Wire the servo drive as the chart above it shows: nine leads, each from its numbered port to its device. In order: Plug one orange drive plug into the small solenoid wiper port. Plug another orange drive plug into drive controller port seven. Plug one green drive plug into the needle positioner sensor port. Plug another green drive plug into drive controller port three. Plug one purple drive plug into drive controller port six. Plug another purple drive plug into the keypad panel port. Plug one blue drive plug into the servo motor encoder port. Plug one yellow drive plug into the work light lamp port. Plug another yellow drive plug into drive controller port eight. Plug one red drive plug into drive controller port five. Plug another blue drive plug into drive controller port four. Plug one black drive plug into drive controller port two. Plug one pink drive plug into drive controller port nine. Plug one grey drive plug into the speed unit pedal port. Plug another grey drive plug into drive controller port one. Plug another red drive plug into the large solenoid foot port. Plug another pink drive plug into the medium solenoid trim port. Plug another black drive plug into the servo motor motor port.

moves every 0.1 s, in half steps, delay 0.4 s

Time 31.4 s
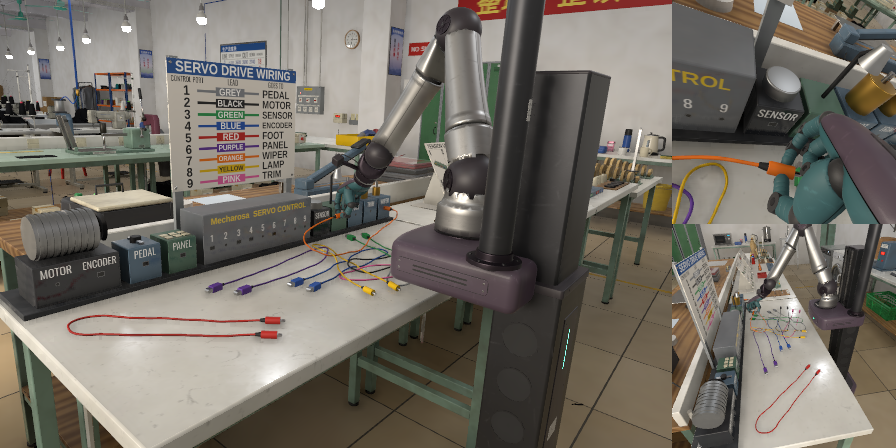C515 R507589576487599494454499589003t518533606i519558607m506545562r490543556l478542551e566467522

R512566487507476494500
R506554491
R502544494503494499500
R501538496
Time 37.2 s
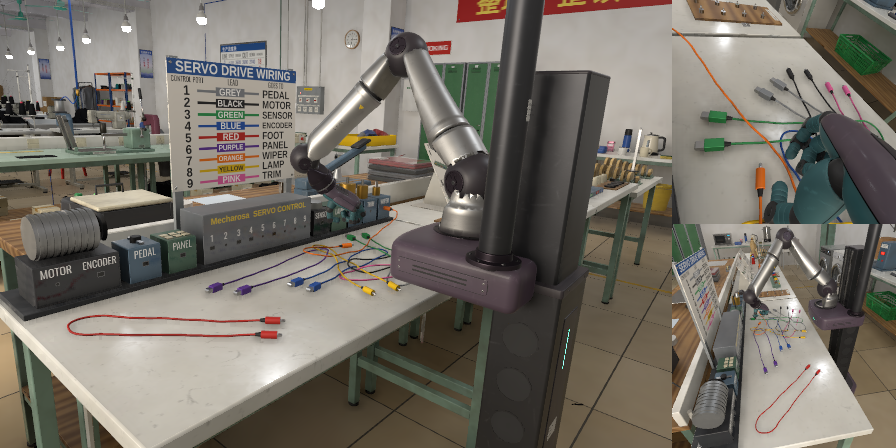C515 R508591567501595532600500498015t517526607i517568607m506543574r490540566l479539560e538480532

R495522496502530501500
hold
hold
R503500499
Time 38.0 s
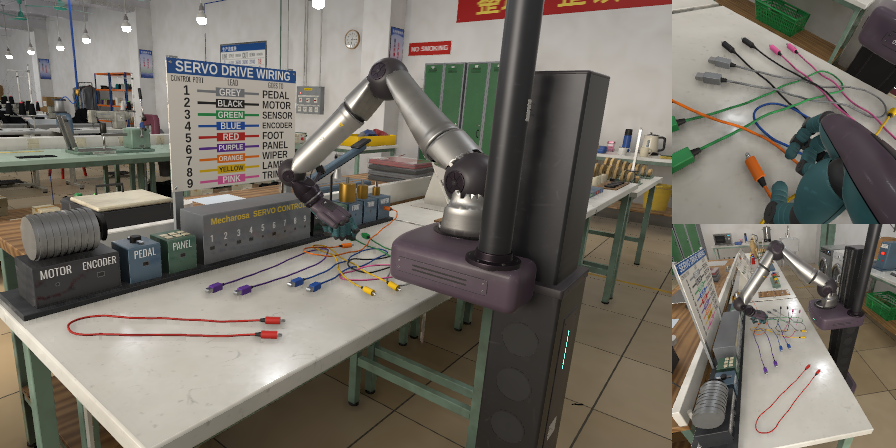C515 R506601565516594530588500453015t517526607i517568607m506543574r490540566l479539560e530493539

R518526531488524508500i500501500
R521534534486526509500
R517538528488522508500
R512538518
R507530509
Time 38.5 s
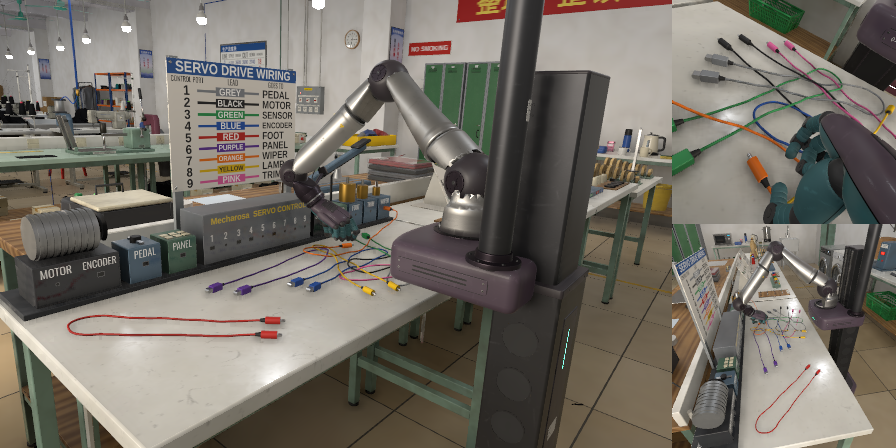C515 R507604567516595526585500447017t517524607i517569607m506543574r490540566l479539560e532495542

hold
hold
hold
Rt500505500i500495500
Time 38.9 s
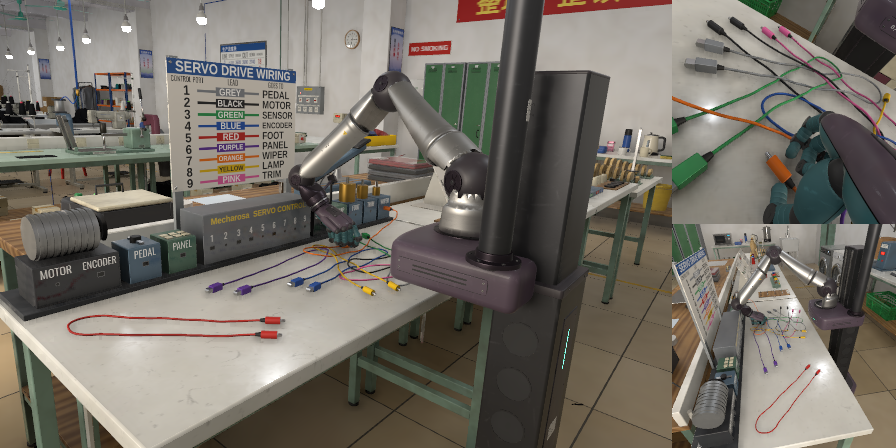C515 R509609571515597519579499439017t517524607i517569608m506543574r490540566l479539560e534499547

hold
Ri500495500
Rt500502500i500495500
Ri501495500
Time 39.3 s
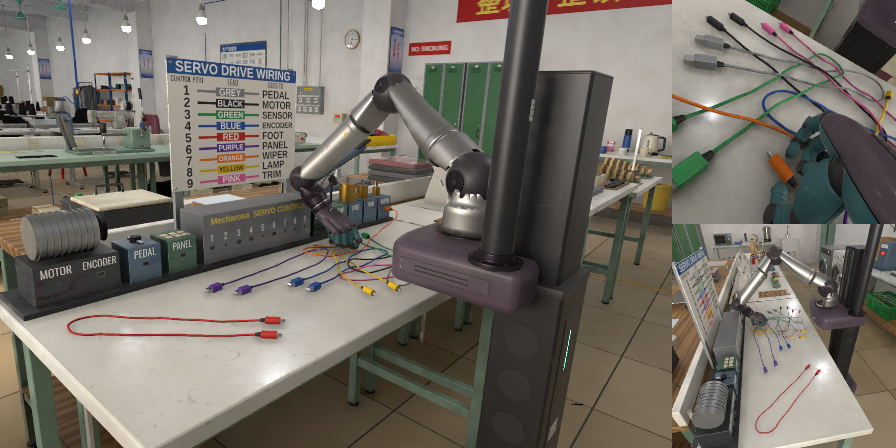C515 R509610571515597520579500439017t517524607i517569608m506543574r490540566l479539560e533501547

Rt500502500i500495500
Rt500503500i500495500
Ri500499500
Rt501503498i501497498m500500499r500500499l500501499
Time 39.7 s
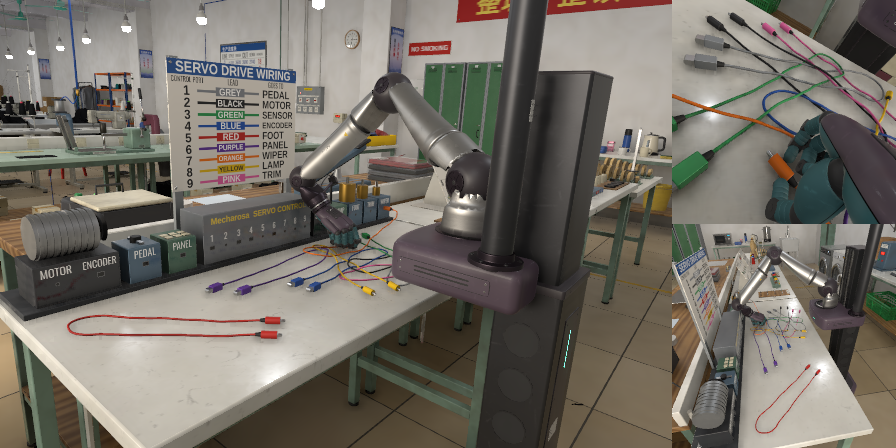C515 R509610571515597520579500439008t517530607i518561608m506543574r490540566l479539560e533501547

Rt501506496i502493496m500500497r500500497l500500498
Rt501509495i502490494l501500497
Rm500500497r500500497l501500497
Rt501510496i501490495m500500497r500500497
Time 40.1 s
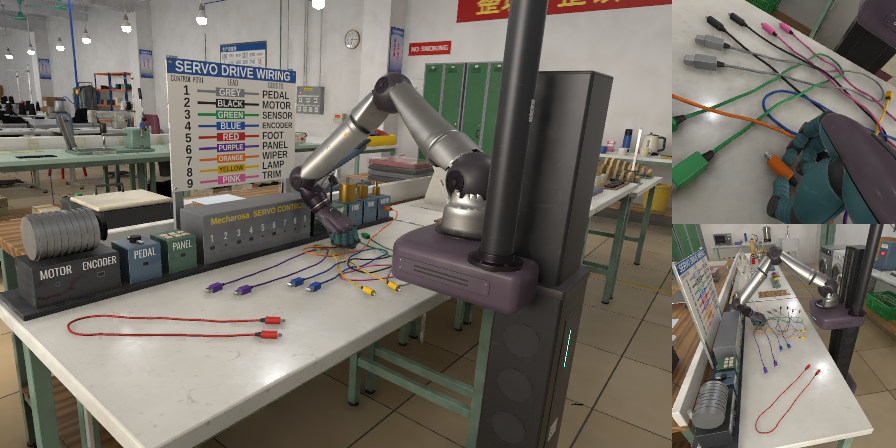C515 R509610571515597520579500439005t517531607i518559608m506543574r490540566l479539560e533501547

Rm500500497r500500497l500500498
Rm500500497r500500497l500500498
Rm500500497r500500497l500500498
hold
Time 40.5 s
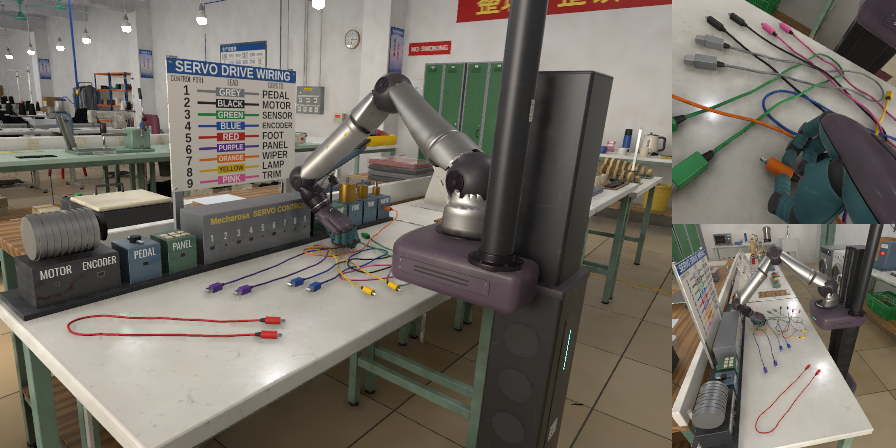C515 R509610571515597520579500439002t518534605i518557607m507544570r490540562l479539556e533501547

Rm500500497r500501498l500501498
hold
hold
R501490503m500501498r499501499l500501499
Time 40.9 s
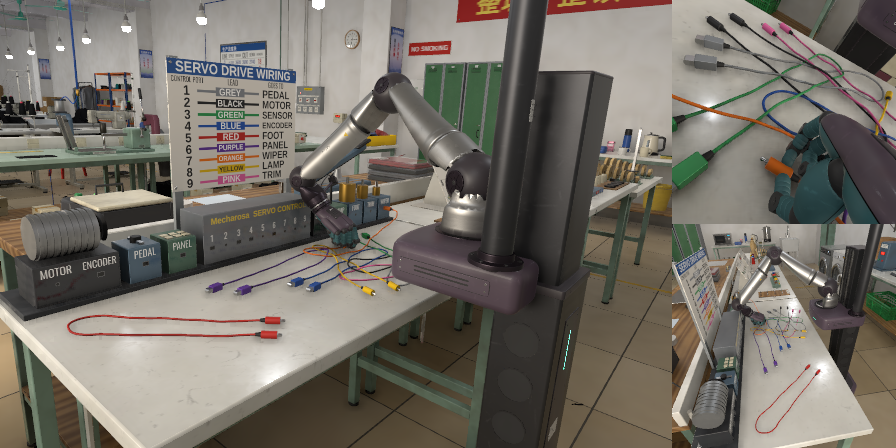C515 R509610571515597520579500439001t517534606i518557608m507544566r491540559l479539553e533501547

R501478503497500501500
R500478504493496506500
R504488501490494509500r500501499l500501499
R504506500491494507500
R503518499494496504500t501507497i502492496
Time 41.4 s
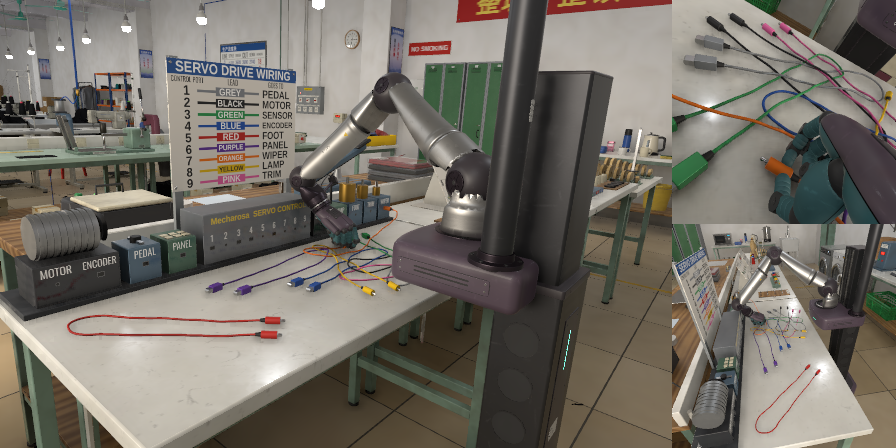C515 R509610571515597519579500439002t517534606i518557608m507544564r490541557l479540552e533501547

R503518499t500502499i500497499
Rt500499500i500501500r500499501l500499501
Rt500496501i499503500
R503502499t500494501i499505499
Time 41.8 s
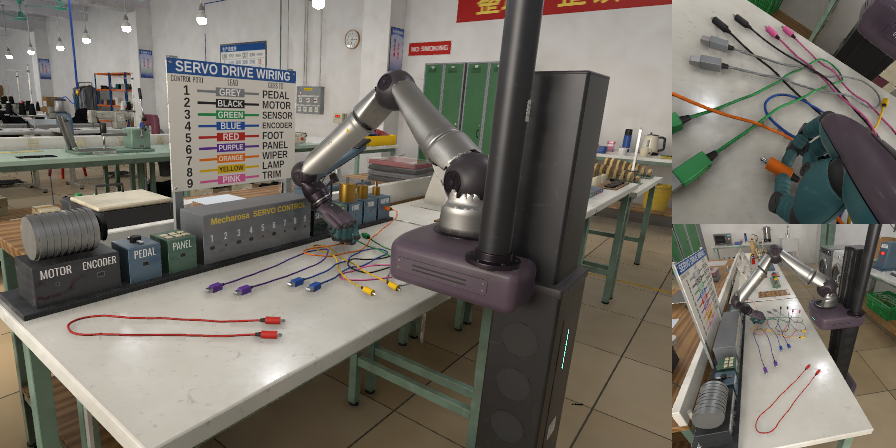C515 R509608571511598515581500441002t517534606i518557608m507545563r490542556l478542551e536499548

Rt500491500i499511500m500499505r500500503l501498502
Ri499508500m500498507r500499504l501497503
Rt500498500m500499509l501499505
Rt500501500r500499505
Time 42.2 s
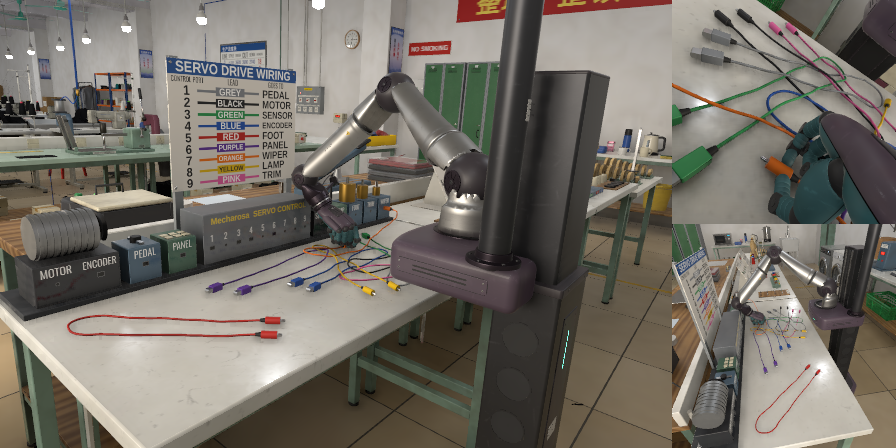C515 R509610571511598514581500442004t517533606i518559608m507545563r490541557l478541552e536500548

R501502498m500501504r500500504l500500502
R501504498r500501503l500500502
Rr500500502
Rl501500502
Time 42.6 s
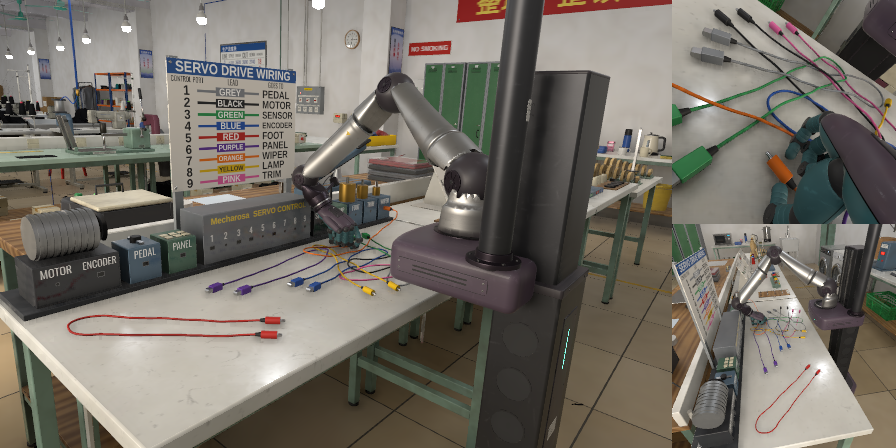C515 R509610571511598514581500442016t517524606i517568608m507543570r490540561l479538555e536500548

hold
Rl500500501
Rm500500501
hold
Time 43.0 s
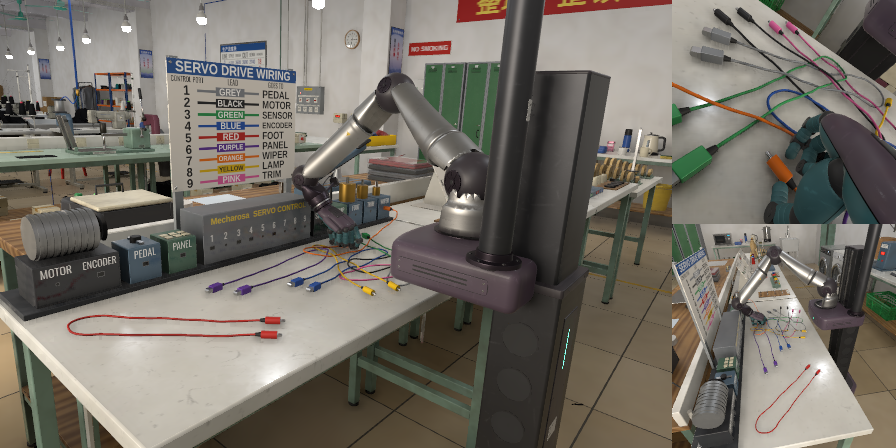C515 R509610571511598514581500442015t517526606i517568608m507544574r490540565l479539558e536500548

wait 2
R501492498
R498470495
R490454483
R479446466
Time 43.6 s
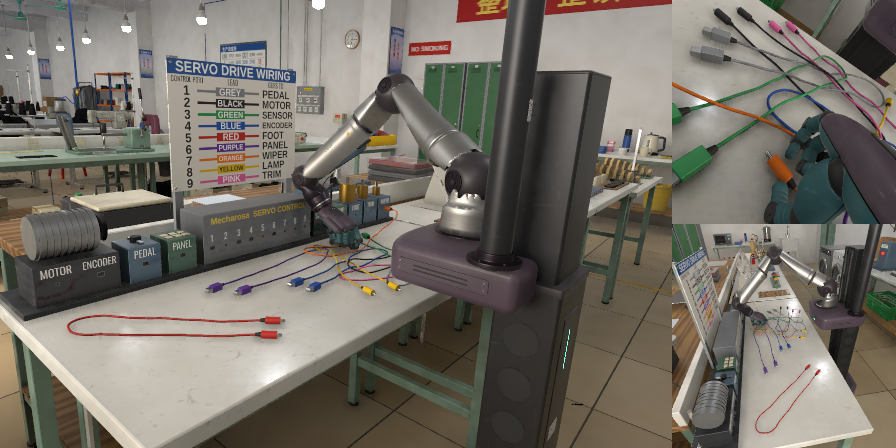C515 R509610571510598514581500442015t517526606i517568608m507544574r490540566l478539560e536501548

R476458462
R483474474
hold
R500496496
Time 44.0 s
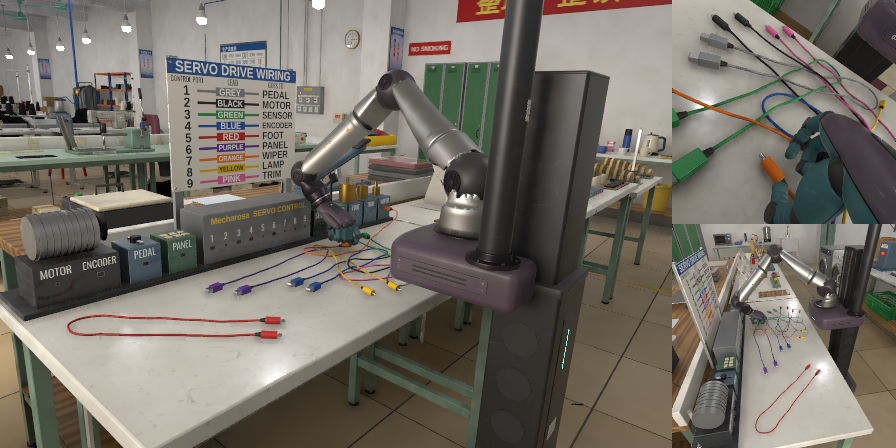C515 R507605569511598514581500442015t517526606i517568608m507544574r490540566l478539560e536497546

hold
hold
R509512514505498498500t500498500i500501500
R519524529509496495500
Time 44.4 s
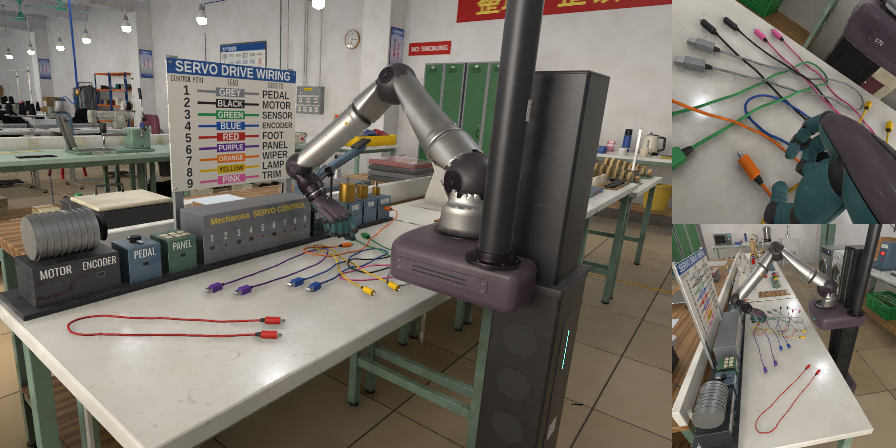C515 R505602566511598514581500442015t517526606i517568608m507544574r490540566l478539560e536495545

R523536535509496493500t500499500
R520538530509498495500
R514536519
R509532510
R505520504
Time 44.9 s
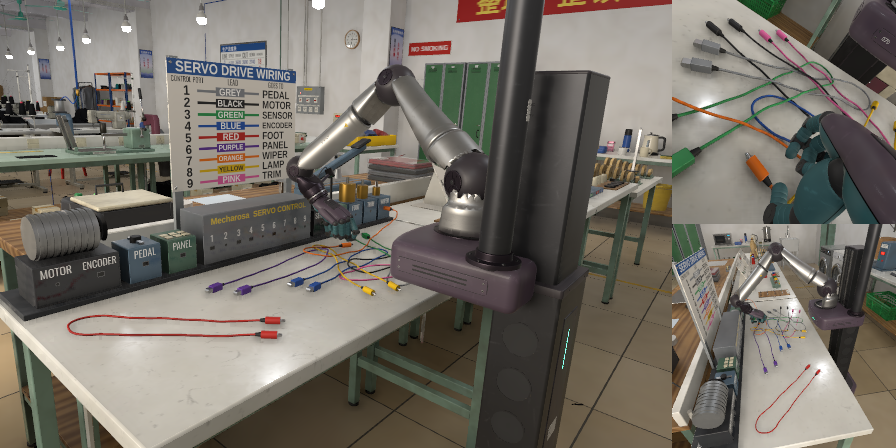C515 R507604569512598517582500443017t517524606i517569608m507544574r490540566l478539560e535496545

R502510501
hold
Rt500505500i500495500
hold
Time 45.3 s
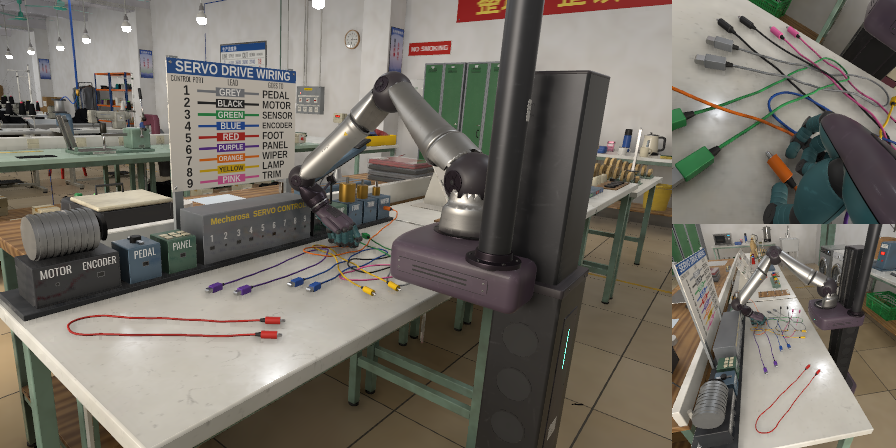C515 R509609572514597520582500443017t517525606i517569608m507544574r490540566l478539560e534500547

Ri501495500
Rt500502500i501495500
Ri501495500
Rt500502500i500495500
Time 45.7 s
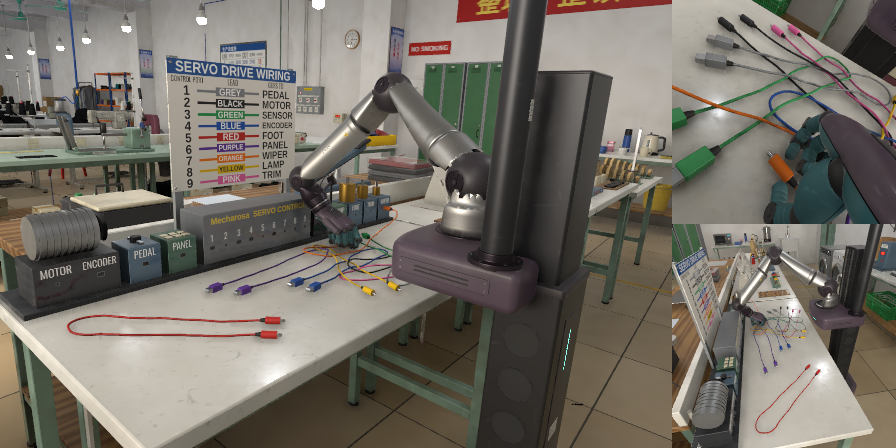C515 R509610572513597521582501443012t517528606i517566608m507544574r490540566l478539560e534501547

Rt500503500i500495500
Rt500501500i500499500
Rt501503498i501496497m500500499r500500499l500500499
Rt501507496i502493495m500500497r500500497l501500497
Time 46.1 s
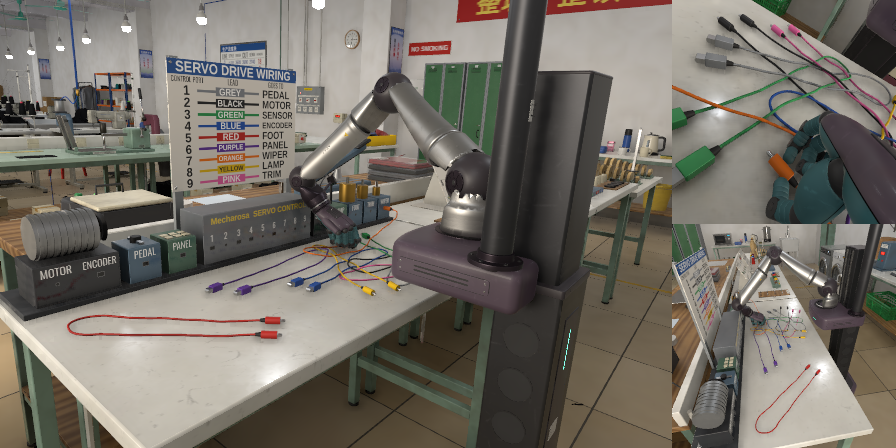C515 R509610572513597521582501443007t517530606i518561608m507544574r490540566l478539560e534501547

Rt501510495i502491494
Ri501492496m500500497r500500497l501501497
Rt501509497i501490496m500500497r500500497l501501497
Rm500500497r500500497
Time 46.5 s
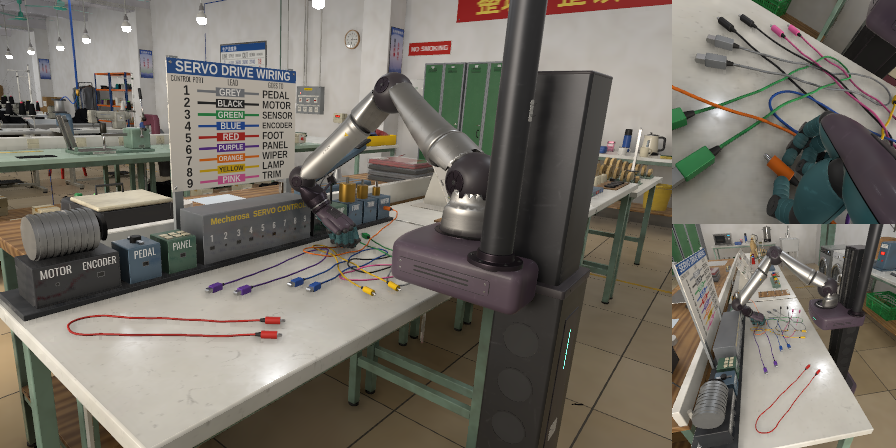C515 R509610572513597521582501443004t518532606i519558607m507544574r490540565l478539559e534500547

Rt501509496m500500497r500500497l500500498
Rm500500497r500500497l500500498
hold
Ri502490494m500500497r499501498l500501498
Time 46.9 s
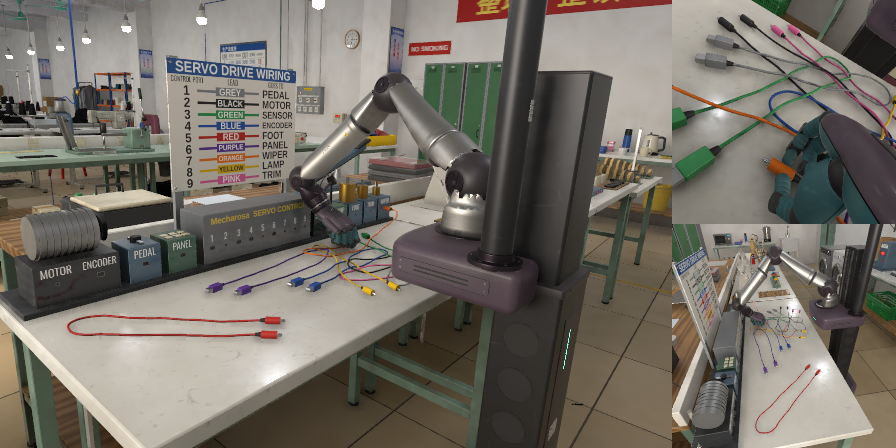C515 R509610572513597521582501443002t518534606i518557607m507544570r490540561l479540555e534501547

hold
R500498500m500500497
R500482500498498499500m500501498r500502499l500501499
R502476501495496502500
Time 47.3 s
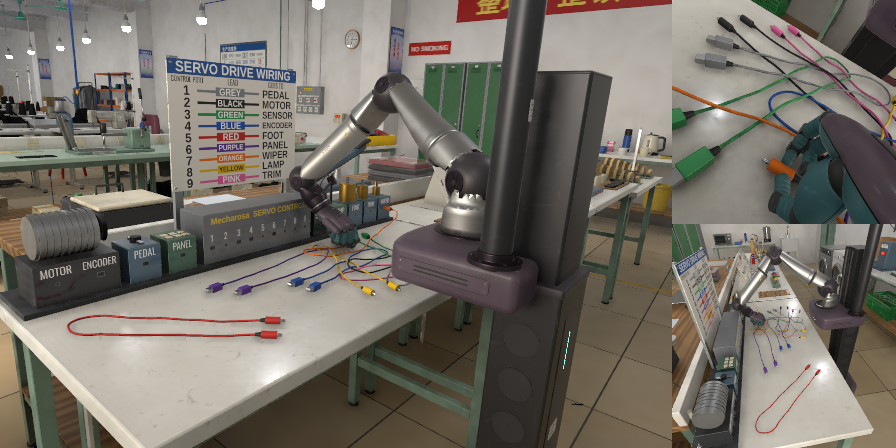C515 R509610572514597520582501443001t518534606i518557608m507544566r490540558l479540552e534500547

R503480499491494507500
R506498496489494506500
R506514496491496505500
R503520497t500505498i501495497
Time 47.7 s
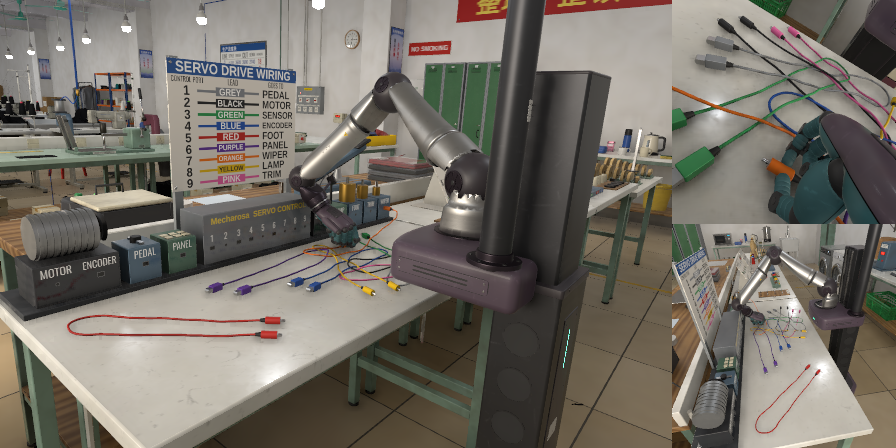C515 R509608572513597519583500444002t518534606i518557608m507545563r490542556l478541551e534499547

R503514499499498502500t499500500i500499500
Rt500498500i500502500
Rt500495501i499504500
Rt500490501i499511500m500499503r500499502l500499501
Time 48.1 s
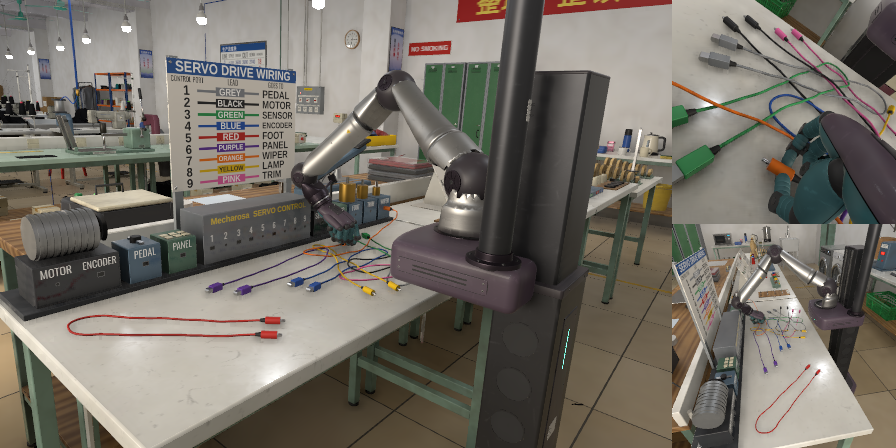C515 R509609571510598515584499446002t518534606i518557608m507545563r490542556l478542551e536499548

Rt500490501m500499507r500497503l501497503
Rt500497500i499506500m500498507r500499506l501498505
Rm499500506r500499504
R501500498m499500505r500500503l500500502
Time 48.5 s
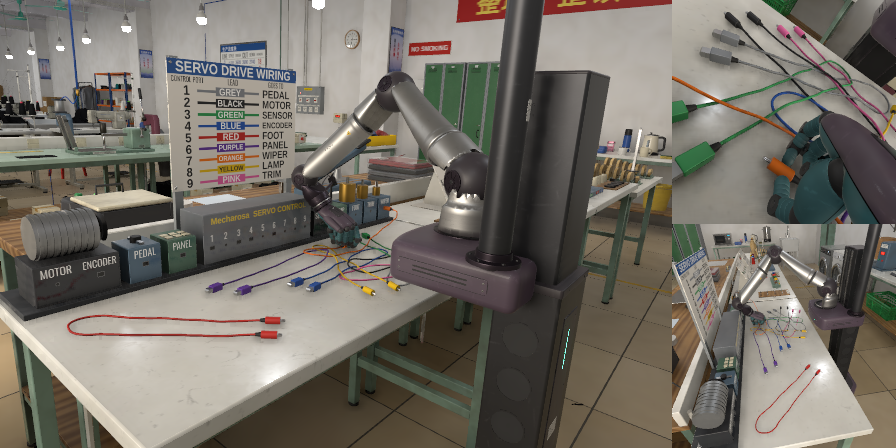C515 R509610571510598515585500447010t517529607i518563608m507545564r490542557l478541551e536500548

R501504498r500500502l500500502
Rr500500502
Rr500500502l500500502
Ri500499500r500500502l500500502
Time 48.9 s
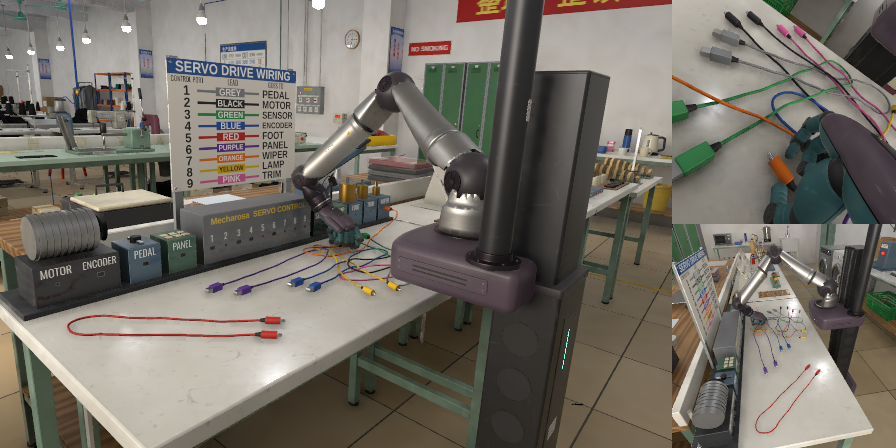C515 R509610571510598515585500447016t517525607i517569608m506543571r490540562l479539556e536500548

Rr500500502
hold
hold
hold
R501498498
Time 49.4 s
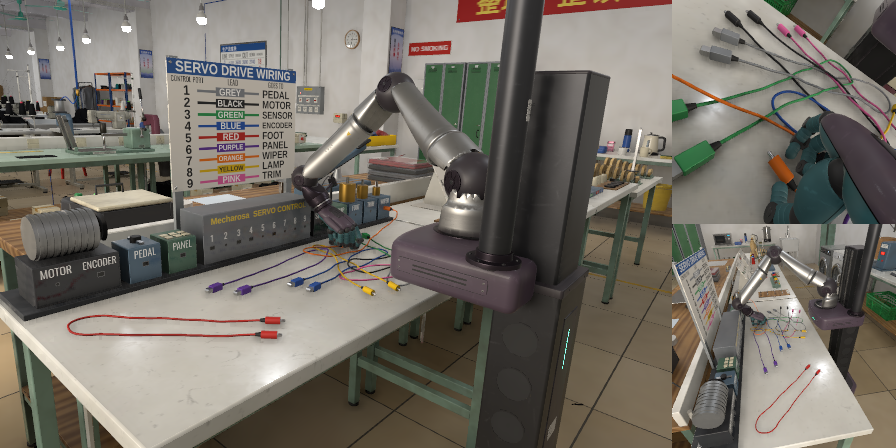C515 R509610571509598515585500447015t517526607i517568608m506543574r490540565l478539559e536500548

R500482496t499500500
R496462490i500500499
R486450475
R478450463
R479466466t501500500i500500501
hold
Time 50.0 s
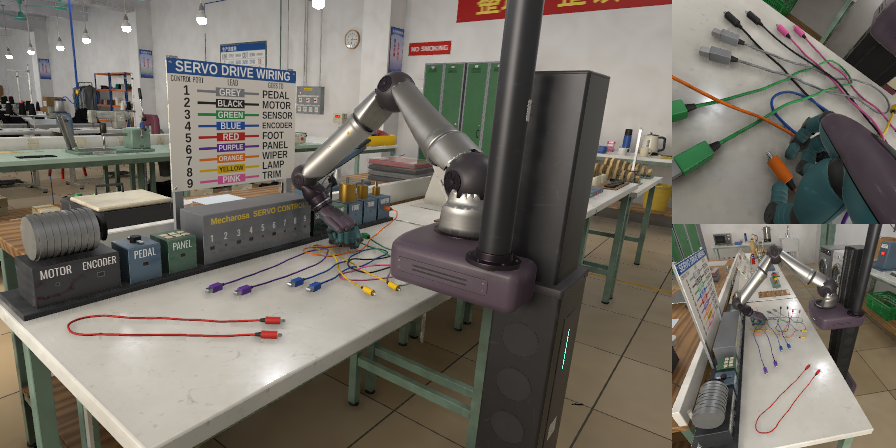C515 R509609571510598515585500447015t517526607i517568608m506543574r490540566l478539559e536500548

hold
hold
hold
R508510512503488497500t500498500i500502500
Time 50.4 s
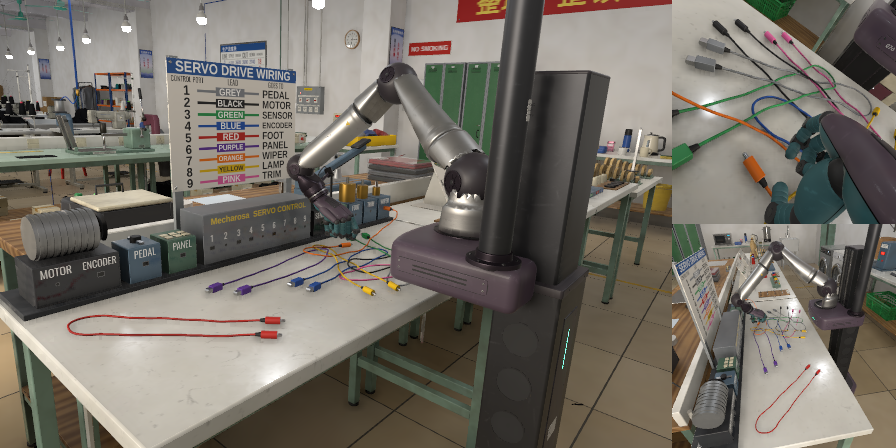C515 R506602566509598515585500447015t517526607i517568608m506543574r490540566l478539559e536494544

R514520523508478497500
R518532531509472495500
R516536530510472496500
R513536520
R508534512
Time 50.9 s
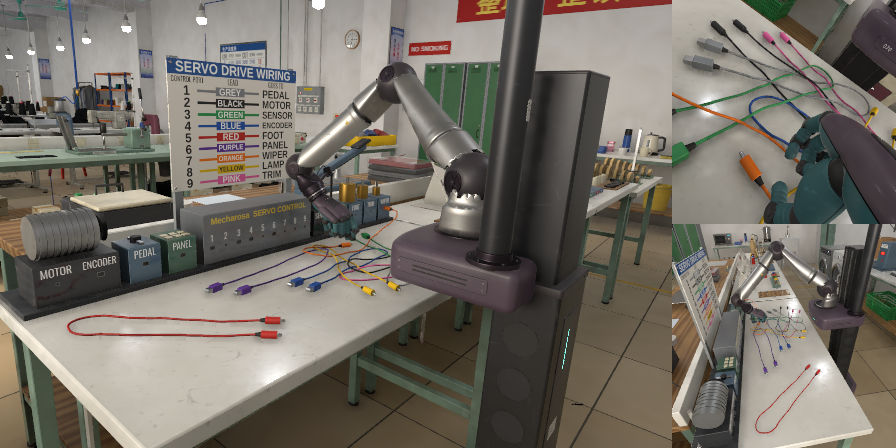C515 R506603567510598516586500449017t517525607i517569608m506543574r490540566l478539559e535495544

R505522504
R504512501500498500500
hold
Rt500505500i500495500
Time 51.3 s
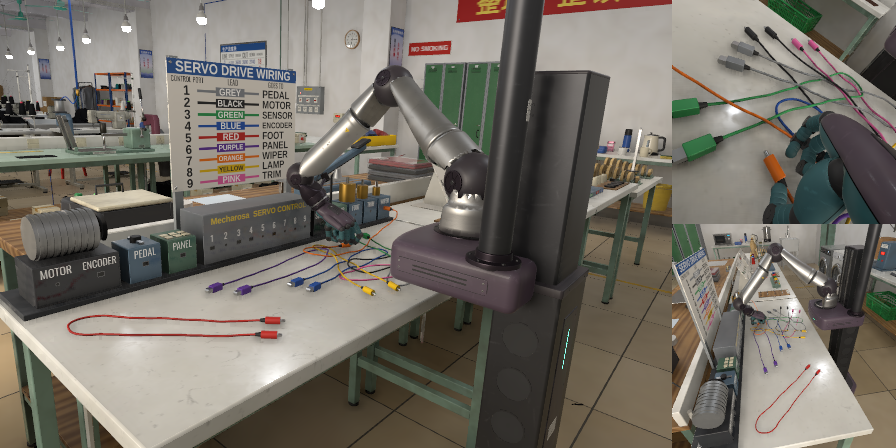C515 R508608572509597522592500461018t517524607i517570608m506543574r490540566l478539559e533497545

hold
Ri501495500
Ri501495500
Ri501495500
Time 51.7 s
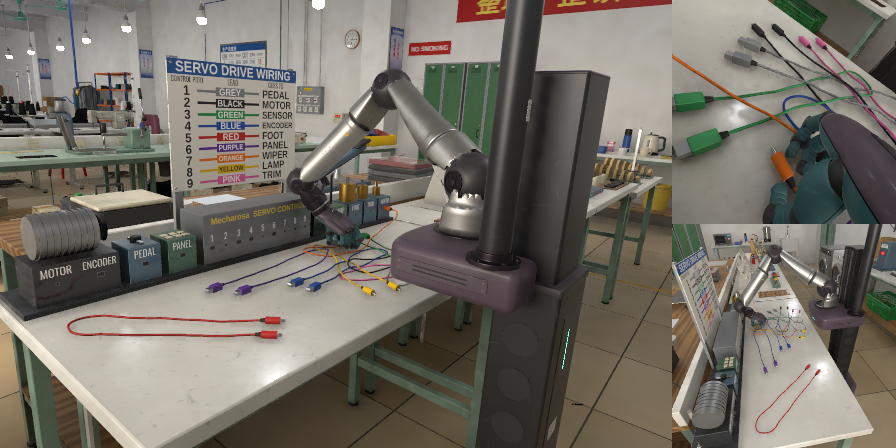C515 R508610572509597522593500462018t518524606i517570608m506543574r490540566l478539559e533498545

Rt500502500i500495500
Rt500503500i500495500
Rt499500500i500499500
Rt500503499i501497498m500500499r500500499
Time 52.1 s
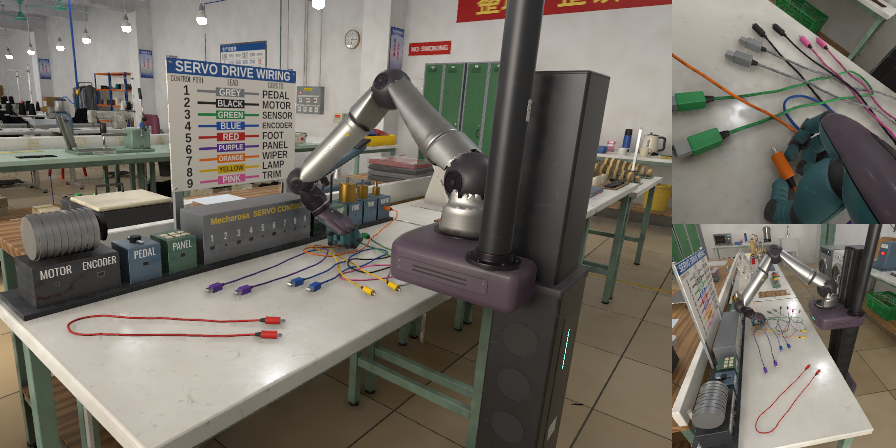C515 R508610572509597523593500463010t518528606i518563608m506543574r490540566l478539559e533498545

Rt500507497i501493496m500500497r500500497l501501498
Rt501510496i502491495
Ri501493496m500500497r500500497l501501497
Rt501506499i501494499m500500497r500500497
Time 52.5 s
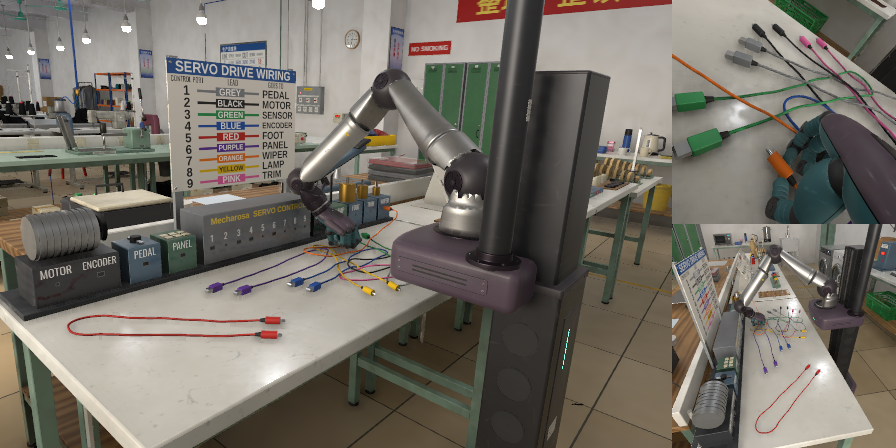C515 R508610572509597522593500463007t518530606i518560608m506543574r490540566l478539559e533498545

Rt500503500i500497500m500500497r500500497l500500498
Rm500500497r500500497l500500498
Rt500503498i500495497m500500497r500500497l500500498
Rt501504498i501494497m500500497l500501498
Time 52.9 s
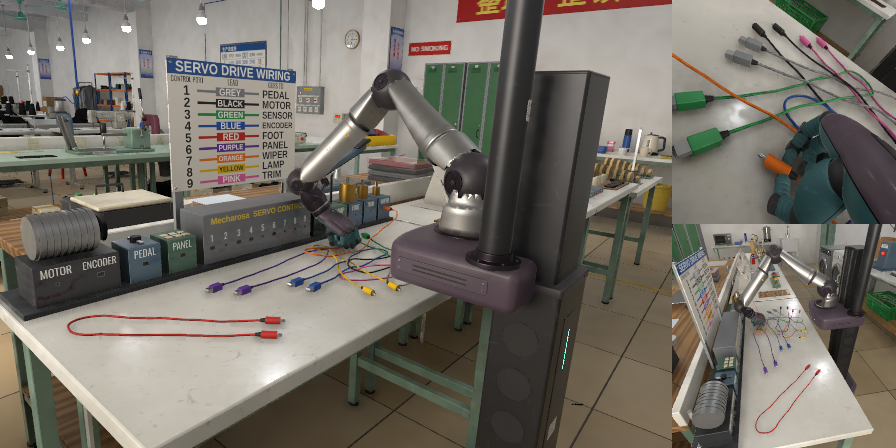C515 R509611572509597522593500463002t518533605i519557606m506543570r490540563l479540557e533498546

Rt501505497i502493496m500500497r500501498l500501498
Rt501506497i502492496m500501498l500501498
R501490498t501508496i502490495
R503474499500498500500t500505498i500493497m500501499r499501499l500501499
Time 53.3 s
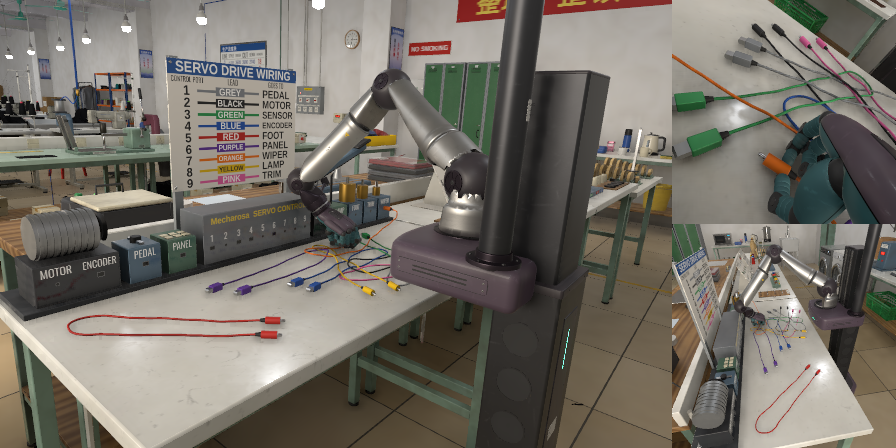C515 R508610572509597522593500463002t518534606i518558607m506543566r490540559l479540554e533498545

R503468499497494503500t500502499i499496499m500501499
R505478498490486504500r500501499
R505498498487484506500i501496498r500502499
R505516498
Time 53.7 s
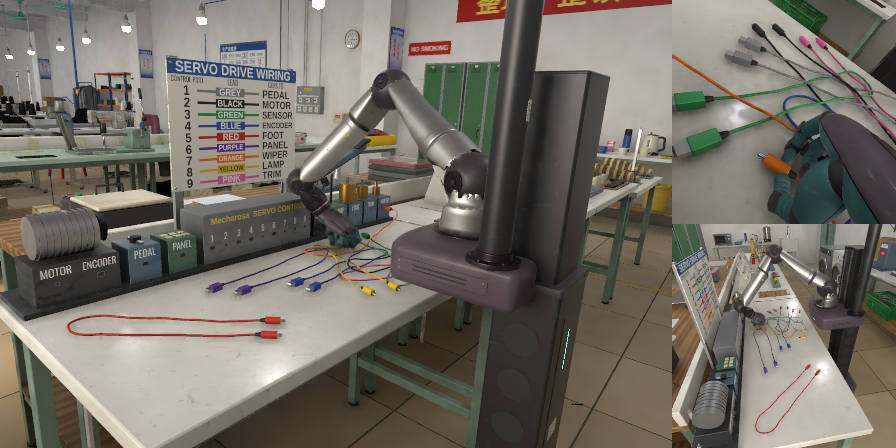C515 R508610572509597522593500463002t518534606i520557607m506544563r490541557l478541551e533497545

R503522497t500501499i500498499r499500500
Rt499500500i500499500r500499500
R501508498500498500500t500498500i500502500
Rt500495500i500504499
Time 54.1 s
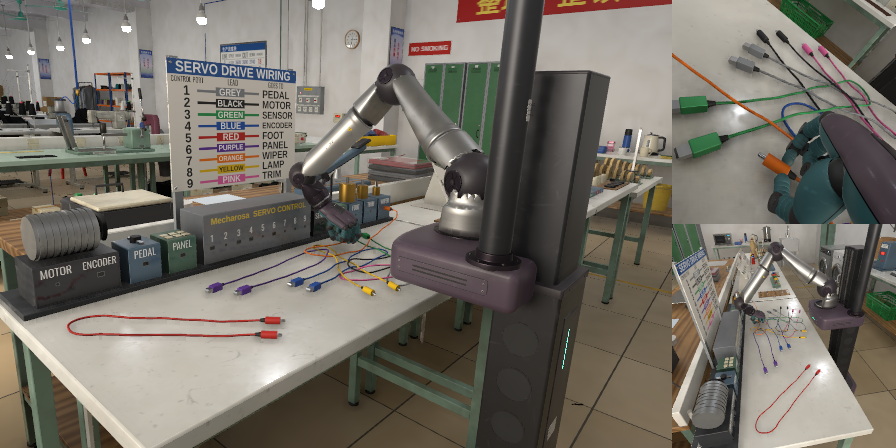C515 R509607572506598518595500469003t518534606i518558608m506545563r490543556l478542551e536496545

Rt500491501i499510499m500499503r500499502l500499501
Rt500491502m500499507r500498506l501498505
Rt499497500i499505500m500498507r500500505l500499503
Rm500500506r500500503l501498505
